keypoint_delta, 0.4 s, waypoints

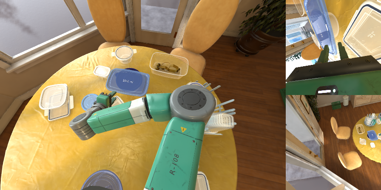R -161 496 187, 18 65 74, -15 76 -63, 30. Base. Camera 615, 0 93 36, 100 0 0

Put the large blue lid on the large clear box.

R510531538 B500500500
